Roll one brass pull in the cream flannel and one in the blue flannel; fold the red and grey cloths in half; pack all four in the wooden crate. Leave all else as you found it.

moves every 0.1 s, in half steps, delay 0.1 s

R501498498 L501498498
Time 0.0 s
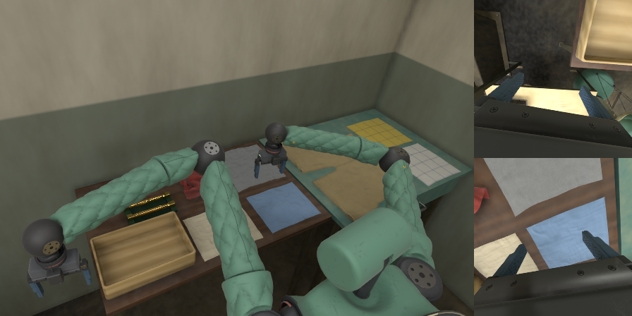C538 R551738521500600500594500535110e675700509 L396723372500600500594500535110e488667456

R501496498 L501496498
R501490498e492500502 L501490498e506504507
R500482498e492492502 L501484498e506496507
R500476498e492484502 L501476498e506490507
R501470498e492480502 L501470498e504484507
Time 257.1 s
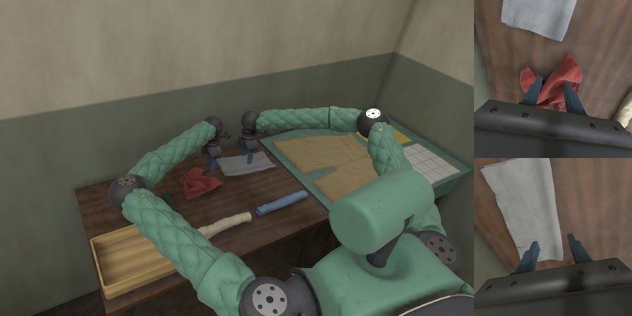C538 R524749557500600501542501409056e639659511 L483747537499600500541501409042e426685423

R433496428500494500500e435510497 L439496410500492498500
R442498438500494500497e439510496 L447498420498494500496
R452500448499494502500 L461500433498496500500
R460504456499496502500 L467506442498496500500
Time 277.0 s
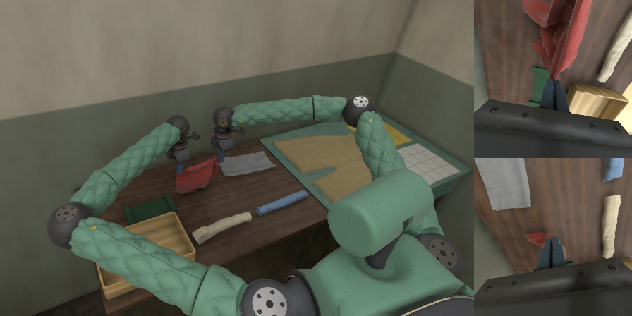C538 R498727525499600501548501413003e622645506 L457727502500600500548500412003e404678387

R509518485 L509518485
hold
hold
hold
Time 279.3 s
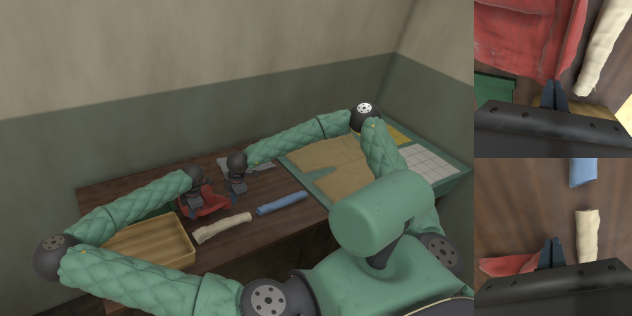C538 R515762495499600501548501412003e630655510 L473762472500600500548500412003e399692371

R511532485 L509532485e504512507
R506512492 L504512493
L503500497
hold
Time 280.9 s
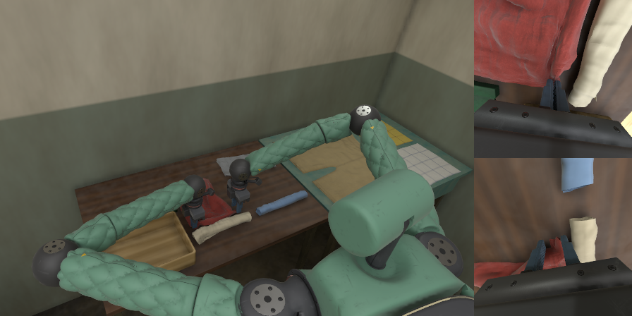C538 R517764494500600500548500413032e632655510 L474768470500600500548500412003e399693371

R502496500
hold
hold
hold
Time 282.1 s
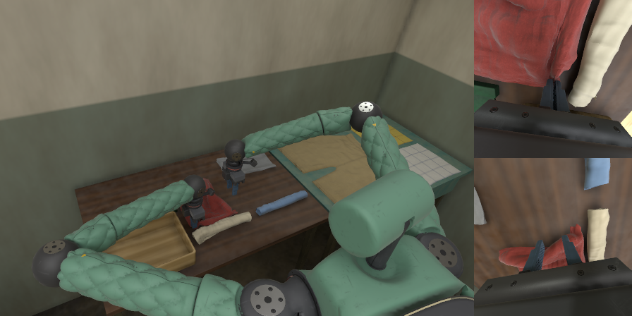C538 R510751508500600500548500412036e629652509 L474768470500600500548500412003e399693371

R438492583e431532496
R441492576e427536495
R448498566e431540494
R453504561e428540493
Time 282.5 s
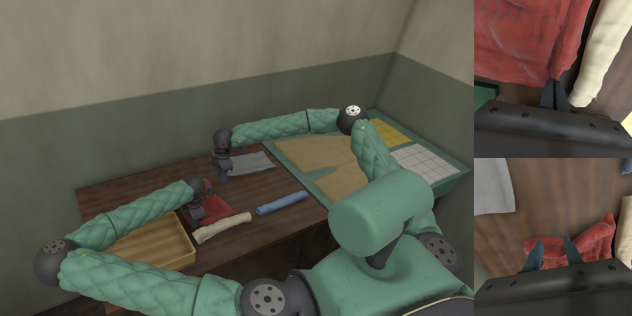C538 R498749525500600500548500412039e618656508 L474768470500600500548500412003e399693371

R457510552
R461512543
R477510524
hold
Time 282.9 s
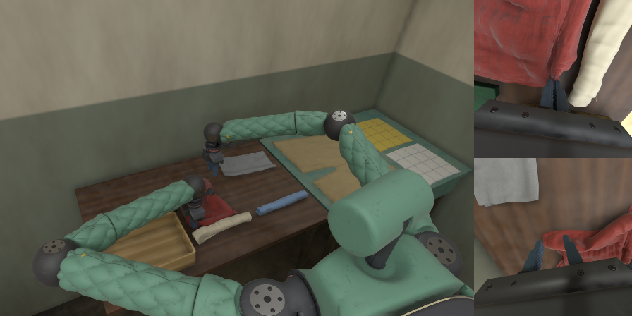C538 R487752537500600500548500412039e606662507 L474768470500600500548500412003e399693371

R502496501
hold
R504496499500500500500
hold
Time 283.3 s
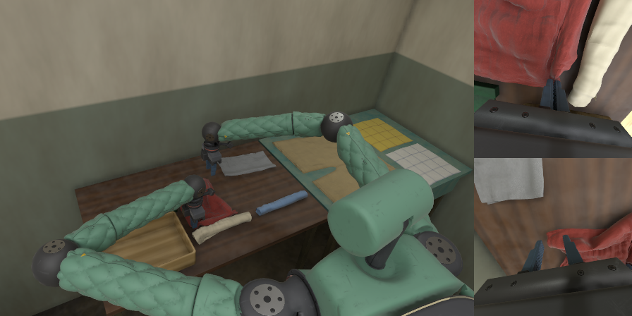C538 R487752538500600501548501412039e606662507 L474768470500600500548500412003e399693371

R503510495
R504530493
R504544491
R504544493
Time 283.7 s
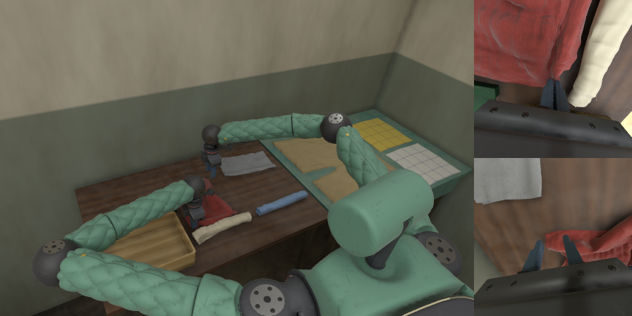C538 R487756537500600501548501413039e606664507 L474768470500600500548500412003e399693371

R502536493
R503530495
R501528496
R501524496
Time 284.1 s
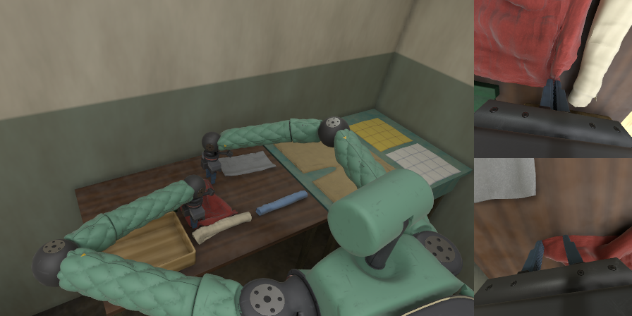C538 R487764536500600501548501412039e605669507 L474768470500600500548500412003e399693371

R499520496
R499516496
R499510496
R501502498500500500497
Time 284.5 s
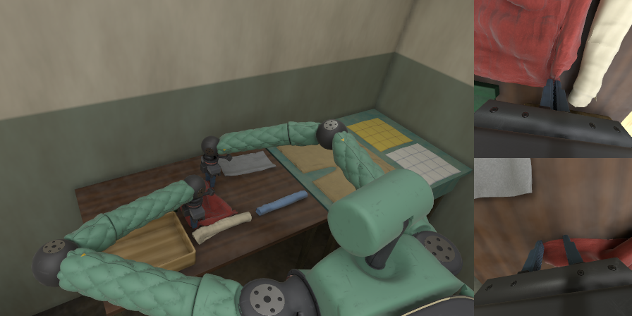C538 R486769536500600501548501412039e604672507 L474768470500600500548500412003e399693371

hold
hold
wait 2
R512500505
R519500512
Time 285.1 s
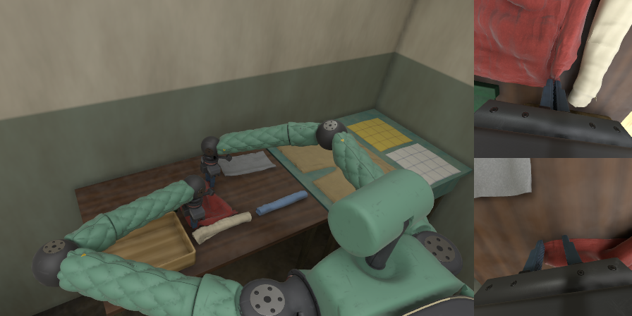C538 R486769536500600500548500412036e604672507 L474768470500600500548500412003e399693371

R525500517500500500503
R523500517
R525500517
R525500517
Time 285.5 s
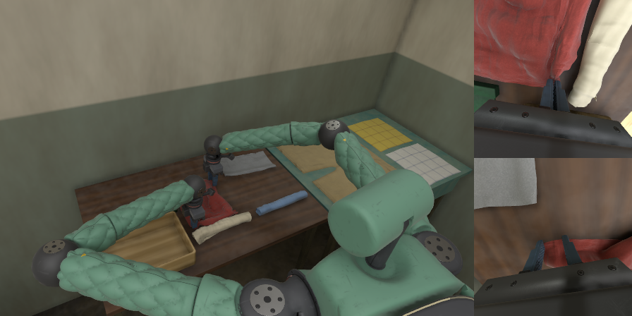C538 R490769539500600500549500413036e608672508 L474768470500600500548500412003e399693371

R525500517
R525500517502500500497e500508500
R525500517
R525500517
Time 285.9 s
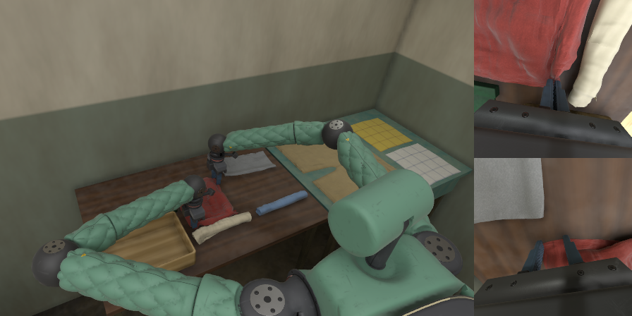C538 R494769542500600501548501413039e611671509 L474768470500600500548500412003e399693371

R525500519
R525500519
R525500517
R522500515
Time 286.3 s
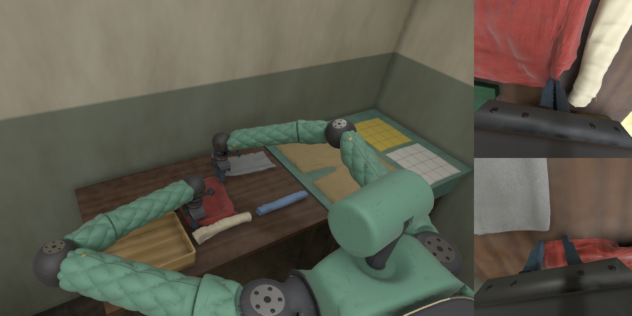C538 R498769545500600501548500413036e613671510 L474768470500600500548500412003e399693371

R517500510500500500503
hold
hold
R504500501500500500497
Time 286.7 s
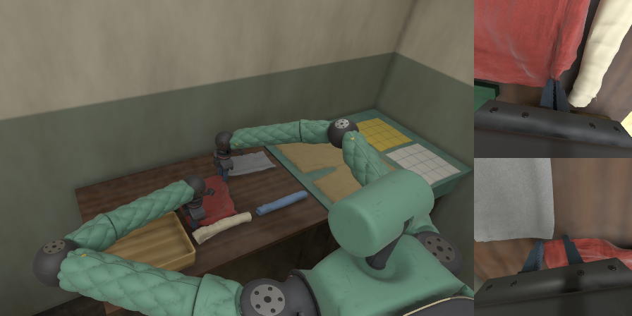C538 R501769547500600500548500413039e615672510 L474768470500600500548500412003e399693371

hold
hold
hold
L502496500500500500511
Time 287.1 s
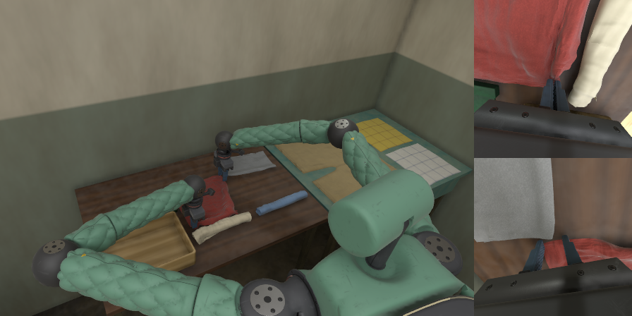C538 R501769548500600500549500413036e616672510 L474768470500600500548500412003e399693371

hold
hold
R504500499502500500503
L503498497500500500508
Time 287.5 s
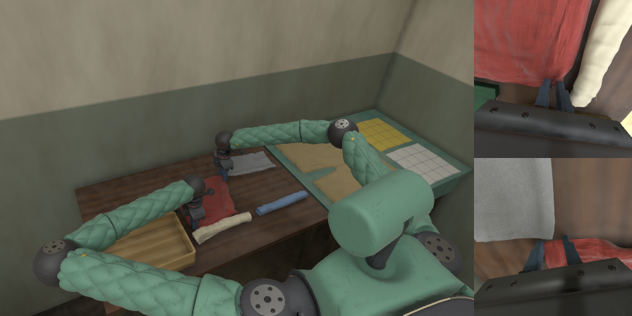C538 R501769548500600500549500413036e616672510 L474768470500600500548500412014e399693371

L503494497
L502488500500500502504
R504500499500502502497 L500468502
L500454502500500500500
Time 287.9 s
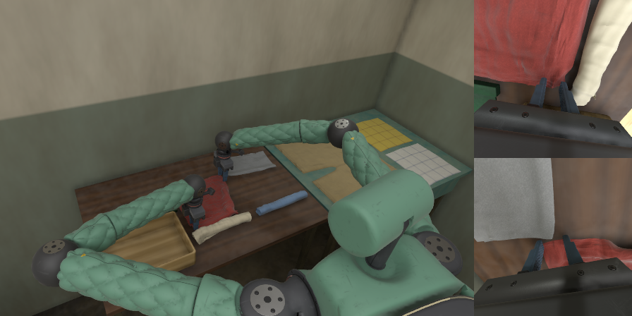C538 R501769548500600501549500413039e615671510 L474767470499600500548500412026e399693371

R504500499500500500500 L502462501
L502484500
hold
hold
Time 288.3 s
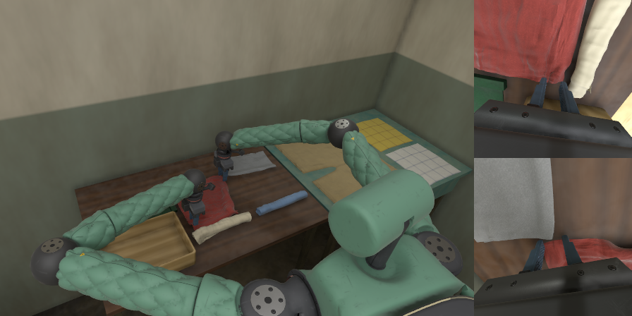C538 R501769548500600500548500412036e616672510 L474761470500600500548500412026e399691371

hold
R504500499500500500503
hold
hold
R504500499502500501497 L495478514
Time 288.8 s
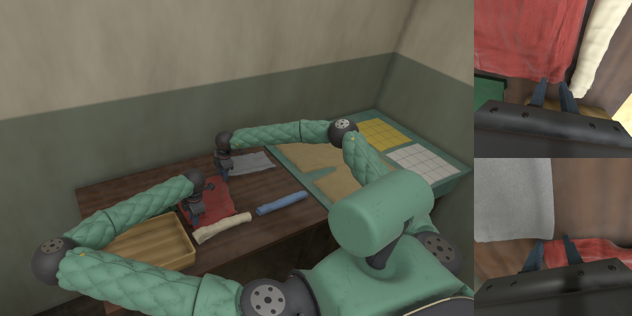C538 R501769548500600500549500413039e616672510 L474761470500600500548500412026e399691371

L488460528
L483456541
L479468548500500500497e511490536
L472480562500500500497e513488544
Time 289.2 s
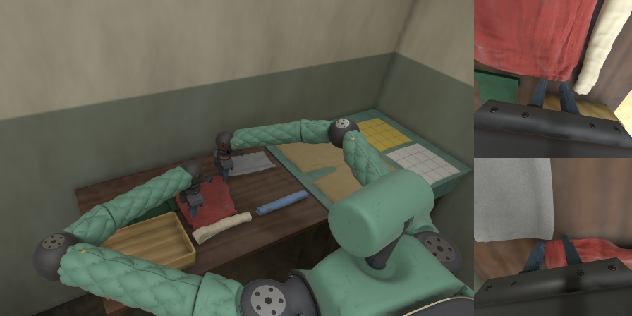C538 R501769547500600501549501413036e616671510 L471755477500600500548500412026e399689373

R502500501500500500500 L467486574500500500496
L461494586
R502500500500500500503 L455492595
L457494595
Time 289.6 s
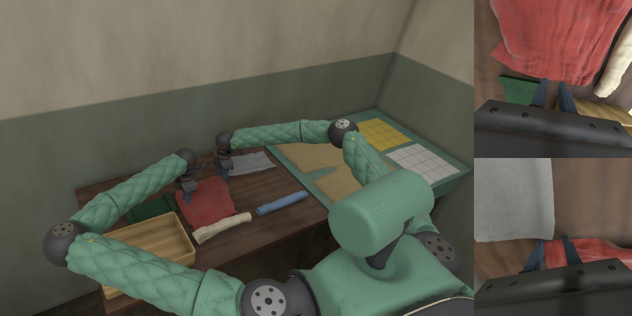C538 R501769548500600500549500413036e616672510 L464753493500600499548499412022e402687381

L460496590500500502495e529506569
L467502582e528502563
R504500499502502500497 L470510571502500501497
L474522562
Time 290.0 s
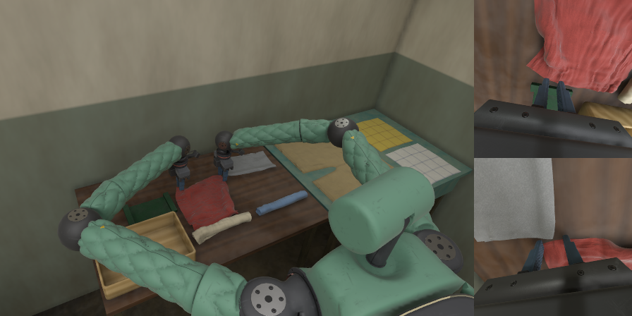C538 R501769548500600500549500413039e616671510 L455754511500600499548499412014e407687393

R502500500500500500500 L477522557
L488520536
hold
hold
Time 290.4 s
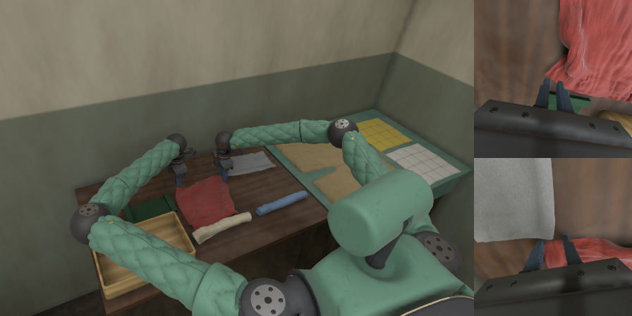C538 R501769548500600500548500412036e616671510 L451758521500600499548500412014e411690401

hold
R504500499502500501503 L502496500
hold
R504500499500500500500
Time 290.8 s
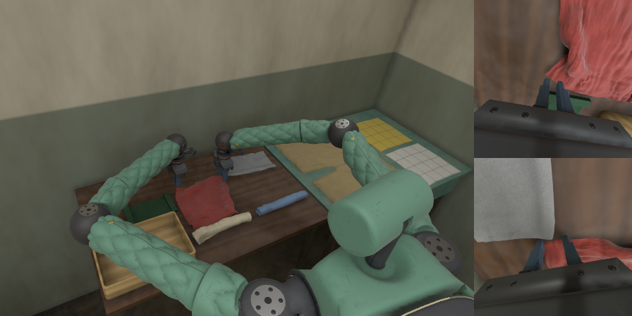C538 R501769548499600501548501412038e616671510 L451758521500600500548500412014e411690401

R501500498500500500497
R501500498500500500490
R504500499500500500497 L501500498500500500497
R504500499502500500509 L504516499
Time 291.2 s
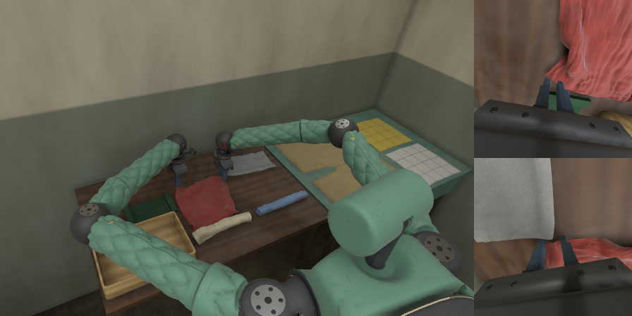C538 R501769548500600500548500412029e616671510 L451758521500600500548500412014e411690401

L504532499
R502500500 L504538499
L502534500e510518516
L504526499
